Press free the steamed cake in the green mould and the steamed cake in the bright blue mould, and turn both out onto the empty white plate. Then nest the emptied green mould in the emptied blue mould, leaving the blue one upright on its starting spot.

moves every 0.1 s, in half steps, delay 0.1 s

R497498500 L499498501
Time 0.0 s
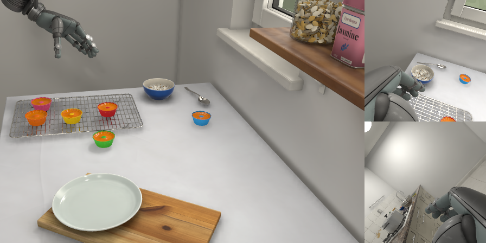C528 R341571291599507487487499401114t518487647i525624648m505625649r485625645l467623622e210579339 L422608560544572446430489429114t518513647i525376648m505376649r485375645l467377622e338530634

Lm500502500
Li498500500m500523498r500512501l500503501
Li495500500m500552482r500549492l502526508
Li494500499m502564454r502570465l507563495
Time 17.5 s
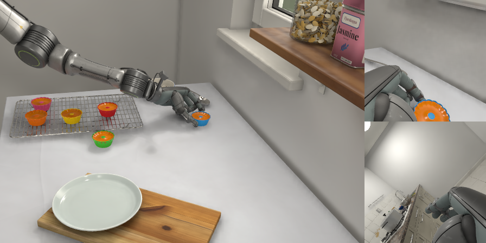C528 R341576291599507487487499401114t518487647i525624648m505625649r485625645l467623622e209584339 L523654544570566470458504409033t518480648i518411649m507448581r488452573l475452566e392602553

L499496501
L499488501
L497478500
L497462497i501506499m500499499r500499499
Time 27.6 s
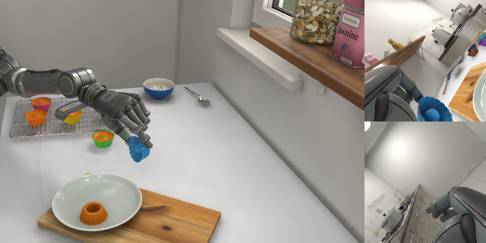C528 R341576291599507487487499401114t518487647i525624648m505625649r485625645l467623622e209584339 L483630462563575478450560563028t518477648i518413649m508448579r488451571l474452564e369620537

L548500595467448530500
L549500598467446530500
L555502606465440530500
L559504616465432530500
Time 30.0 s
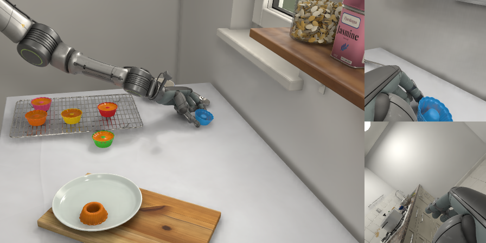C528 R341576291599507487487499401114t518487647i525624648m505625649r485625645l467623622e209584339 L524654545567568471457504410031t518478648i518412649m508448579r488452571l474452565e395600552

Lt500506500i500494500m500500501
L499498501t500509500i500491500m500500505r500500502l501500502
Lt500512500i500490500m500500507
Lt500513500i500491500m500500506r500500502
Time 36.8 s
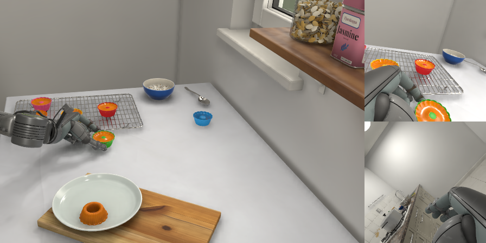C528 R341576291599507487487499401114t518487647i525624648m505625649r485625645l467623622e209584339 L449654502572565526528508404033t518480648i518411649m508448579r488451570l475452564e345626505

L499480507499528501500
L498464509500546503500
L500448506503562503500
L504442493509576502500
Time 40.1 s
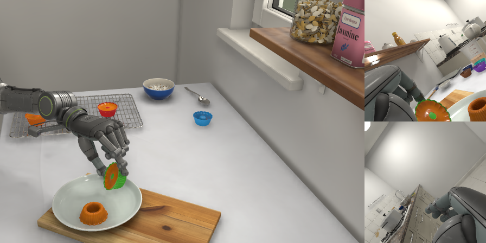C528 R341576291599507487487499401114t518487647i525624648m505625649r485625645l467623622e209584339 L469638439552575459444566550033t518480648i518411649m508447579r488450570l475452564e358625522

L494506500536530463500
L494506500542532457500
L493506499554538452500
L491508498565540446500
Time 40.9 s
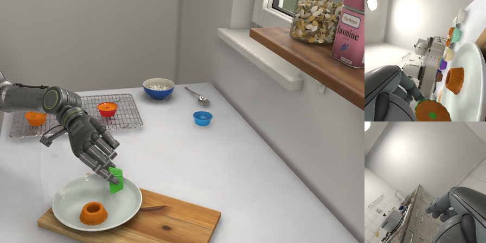C528 R341576291599507487487499401114t518487647i525624648m505625649r485625645l467623622e209584339 L468640439574562475498539592033t518480648i518411649m508447579r488450570l475452564e360624523

L486506501550522427500
L486506503550518424500
L486504503549510423500
L485500502547504424500
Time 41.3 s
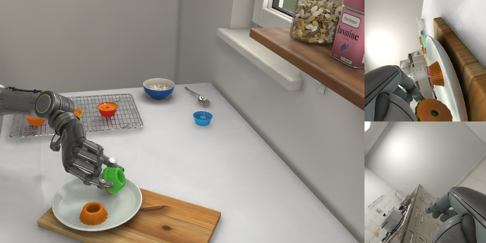C528 R341576291599507487487499401114t518487647i525624648m505625649r485625645l467623622e209584339 L467640439591536479520506598033t518480648i518411649m508447579r488450570l475452564e355626521

L485498502543496429500
L487494502539492433500
L490492502534490445500
L493490502526492456500
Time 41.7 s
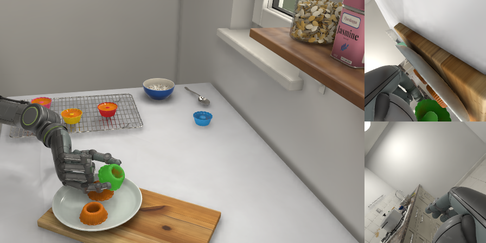C528 R341576291599507487487499401114t518487647i525624648m505625649r485625645l467623622e209584339 L465638439599501483516474595033t518480648i518411649m508447579r488450570l475452564e345627516

L496492502517494472500
hold
hold
hold
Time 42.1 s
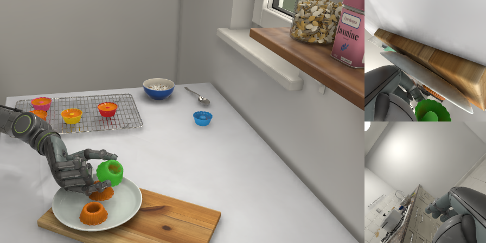C528 R341576291599507487487499401114t518487647i525624648m505625649r485625645l467623622e210584339 L464636439598483486506461592033t518480648i518411649m508447579r488450570l475452564e341628513

L497498503501500499500
hold
hold
L500498503499500501500
L502492504494502513500
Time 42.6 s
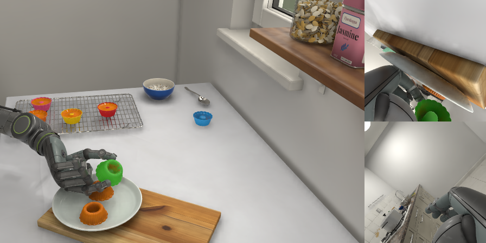C528 R341576291599507487487499401114t518487647i525624648m505625649r485625645l467623622e209584339 L464636439598483486506460591033t518480648i518411649m508447579r488450570l475452564e341628513

L503488508487504526500
L503480514481504539500
L505478518477502549500
L505474521473502554500
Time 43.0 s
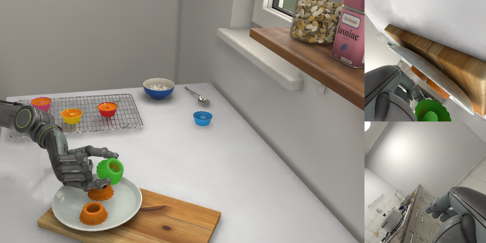C528 R341576291599507487487499401114t518487647i525624648m505625649r485625645l467623622e209584339 L464635440599496485513468594033t518480648i518411649m508447579r488450570l475452564e343628515

L508472521469500561500
L510470522465496565500
L514468526462492571500
L517470540454484574500
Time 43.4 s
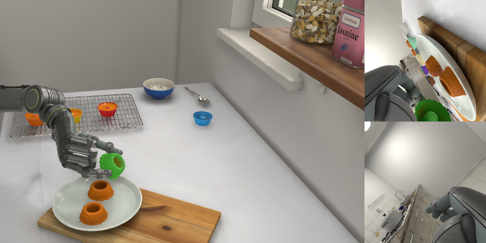C528 R341576291599507487487499401114t518487647i525624648m505625649r485625645l467623622e209584339 L466632443594531483520493598033t518480648i518411649m508447579r488450570l475452564e353626522

L525472558447476573500
L534480585437466567500
L542488606429460557500
L544494618427454547500
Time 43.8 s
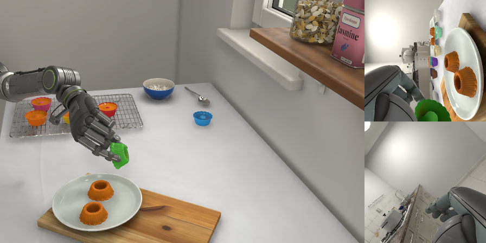C528 R341577291599507487487499401114t518487647i525624648m505625649r485625645l467623622e209584339 L470630452581557483504524597033t518480648i518411649m508447579r488450570l475452564e362623531

L544498621430450542500
L541500613439452534500
L536500600446456529500
L531502591453458525500
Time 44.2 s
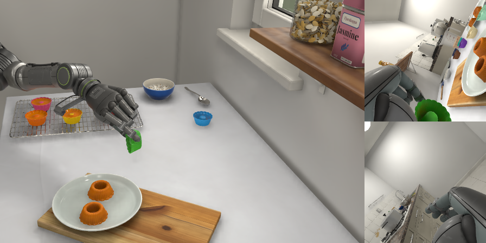C528 R341576291599507487487499401114t518487647i525624648m505625649r485625645l467623622e209584339 L476630471570568479471554579033t518480648i518411649m508447579r488450570l475452564e364621548

L529502584456460522500
L528502582460460520500
L528502579463460520500
L529500578463460520500
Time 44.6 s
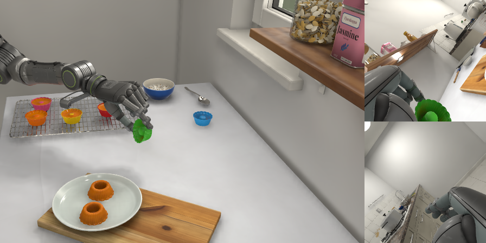C528 R341576291599507487487499401114t518487647i525624648m505625649r485625645l467623622e209584339 L481631484565572477448565555033t518480648i518411649m508447579r488450570l475452564e363619556

L529502578463460520500
L528502579463458520500
L528504582464458522500
L530504586463456520500
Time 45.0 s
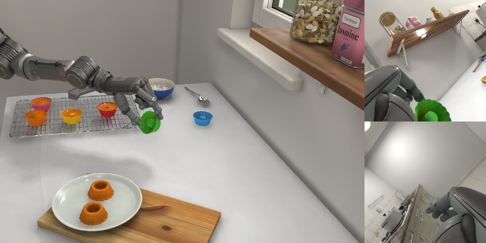C528 R341576291599507487487499401114t518487647i525624648m505625649r485625645l467623622e209584339 L486632496561575475430566528033t518480648i518411649m508447579r488450570l475452564e363617562

L533506595460452520500
L536508603456448519500
L539510614450442519500
L543512625444438520500
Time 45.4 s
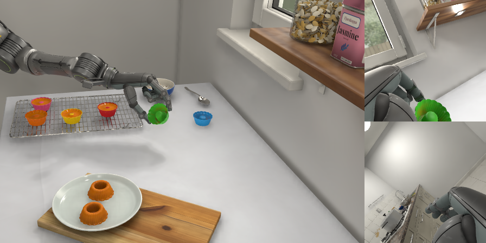C528 R341576291599507487487499401114t518487647i525624648m505625649r485625645l467623622e209584339 L491633511558577473420559494033t518480648i518411649m508447579r488450570l475452564e365614567

L545516635437434519500
L549518645433432520500
L550520651430432520500
L550518651429434522500
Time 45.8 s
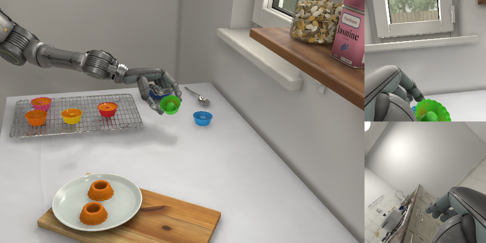C528 R341576291599507487487499401114t518487647i525624648m505625649r485625645l467623622e209584339 L499635532560573467424539449033t518480648i518411649m508447579r488450570l475452564e369609573

L542518633436442520500
L532512605448454515500
L519508568465468509500
L509502538
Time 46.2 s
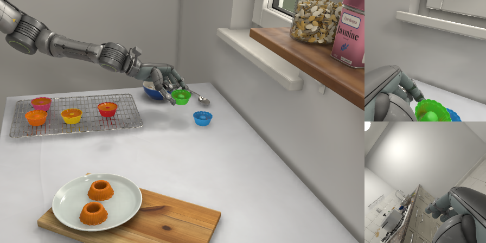C528 R341576291599507487487499401114t518487647i525624648m505625649r485625645l467623622e209584339 L506638552563567461441509420033t518480648i518411649m508447579r488450570l475452564e375601580

hold
L500498506
hold
hold
hold
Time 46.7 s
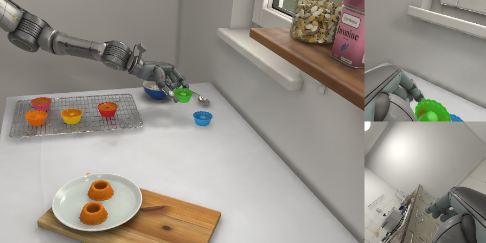C528 R341576291599507487487499401114t518487647i525624648m505625649r485625645l467623622e209584339 L507638555565566461446504416033t518480648i518411649m508447579r488450570l475452564e377600581

hold
hold
L499498499
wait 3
L515500489
L534504477
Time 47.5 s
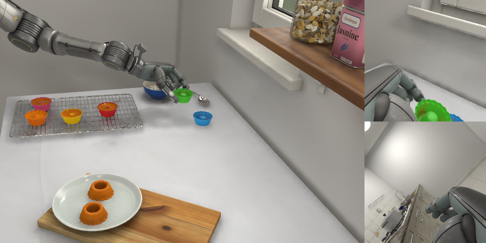C528 R341576291599507487487499401114t518487647i525624648m505625649r485625645l467623622e209584339 L507638555565566461446504416033t518480648i518411649m508447579r488450570l475452564e377600580

L566510460
L584516449
L581526449
L563532460
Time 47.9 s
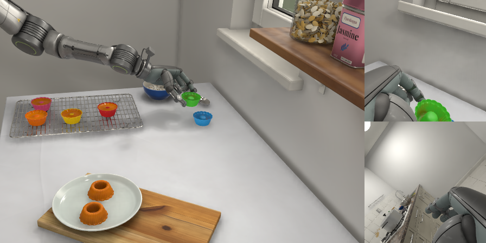C528 R341576291599507487487499401114t518487647i525624648m505625649r485625645l467623622e209584339 L516640550565566461445504416033t518480648i518411649m508447579r488450570l475452564e384600572

L536536476
L516532488
L504528496
L500520500t500495500i500504500
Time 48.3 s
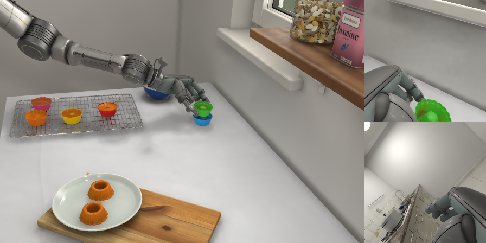C528 R341576291599507487487499401114t518487647i525624648m505625649r485625645l467623622e209583339 L524646544564566461446504416033t518480648i518411649m508447579r488450570l475452564e392600561

L499514501t500498500i500501500
Lt500501500i500499500
L499504501
Lt500501500
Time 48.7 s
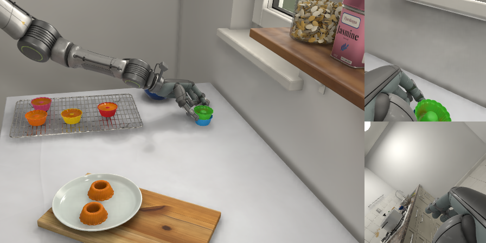C528 R341576291599507487487499401114t518487647i525624648m505625649r485625645l467623622e209584339 L524648544565566461446504416034t518480648i518410649m508447579r488450570l475452564e392600560

L500502500t500501500i500499500
Lt500503500i500497500
Lt500507500i500492500m500501503r500500502l500501502
Lt500510500i500487500m500501506r500501505l500500503
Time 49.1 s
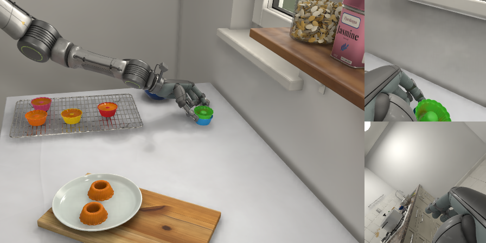C528 R341576291599507487487499401114t518487647i525624648m505625649r485625645l467623622e209584339 L524649544565566461446504416037t518482648i518408649m508447579r488450570l475452564e393600559

L497498500i500486500m500500507r500501506l500500503
Lt500504500i500494500m500500506r500501505l500500503
Li500501500
L499496501r500500502l500500502
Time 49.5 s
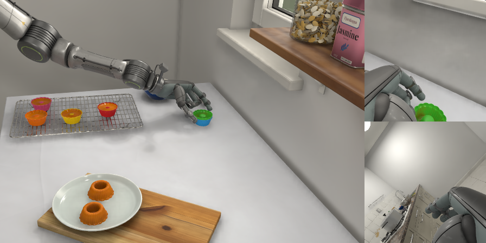C528 R341576291599507487487499401114t518487647i525624648m505625649r485625645l467623622e209584339 L524649544565566461446504416052t518492648i518395649m508448587r488452577l474452568e392600559

L497488503m500500501l501500501
L494478503r500500501l501501501
L488460508
L478442512l500501501
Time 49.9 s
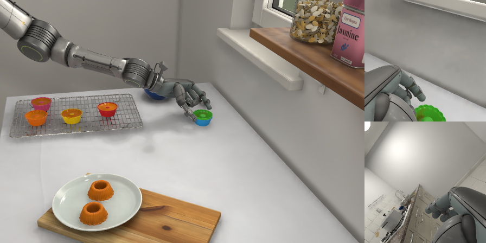C528 R341576291599507487487499401114t518487647i525624648m505625649r485625645l467623622e209584339 L524646544565566461446504416052t518492648i518397649m508448588r488452578l475453570e392600561

L464420522
L452406529
L437400537
L431400540
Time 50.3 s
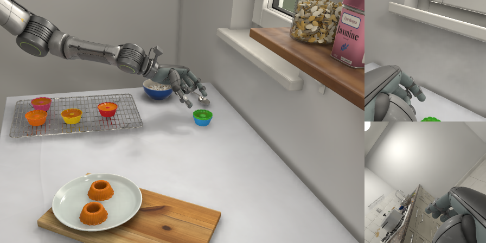C528 R341576291599507487487499401114t518487647i525624648m505625649r485625645l467623622e209584339 L517633549565566462446504416052t518492648i518397649m508448588r488452578l474453570e386598573

L438416536
L453436525
L472462515
hold
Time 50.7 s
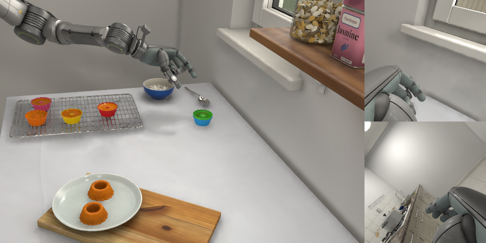C528 R341576291599507487487499401114t518487647i525624648m505625649r485625645l467623622e209584339 L510622553565566462446504416052t518492648i518397649m508448588r488452578l474453570e382594584

hold
hold
L497496500
hold
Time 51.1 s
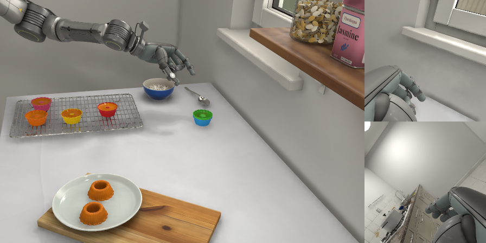C528 R341576291599507487487499401114t518487647i525624648m505625649r485625645l467623622e209584339 L509621554565566461446504416052t518492648i518397649m508448588r488452578l474453570e381593586

hold
hold
L499498501
hold
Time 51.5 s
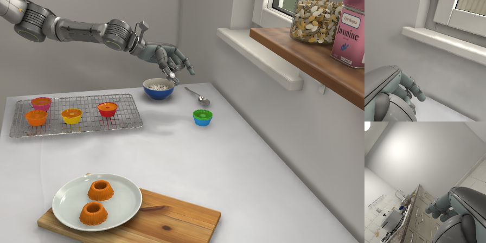C528 R341576291599507487487499401114t518487647i525624648m505625649r485625645l467623622e209584339 L509621554565566461446504416052t518492648i518397649m508448588r488452578l474453570e381593586

hold
hold
hold
hold
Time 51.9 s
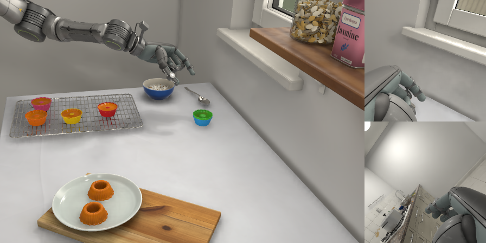C528 R341576291599507487487499401114t518487647i525624648m505625649r485625645l467623622e209584339 L509621554565566461446504416052t518492648i518397649m508448588r488452578l474453570e381593586

done
